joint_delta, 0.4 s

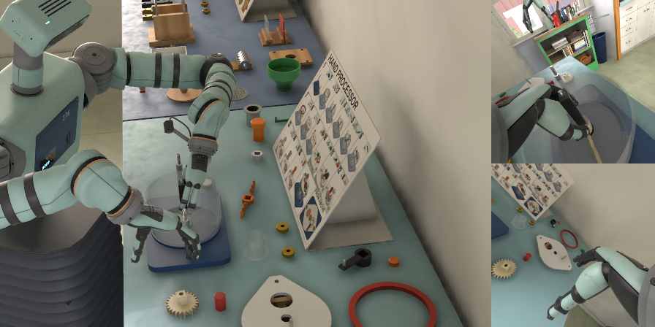R joints 100 99 -68 102 128 -76 25, 541 -348 230, 0 0 -100, 91 42 0, 81, tips 13 -10 103, 18 89 104, 3 89 105. L joints 80 50 -56 114 110 -69 39, 430 -13 81, -32 -16 -93, -44 90 0, 39, tips 12 -13 105, 20 -65 105, 5 -65 106. Torso joints 154. Base. Camera 1019 -1280 1082, -28 79 -55, 95 31 -4

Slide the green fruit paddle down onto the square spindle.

R500500500500500501500500t500500500 L571516524492584459531501t500500500i500501500m500500500 B500500500
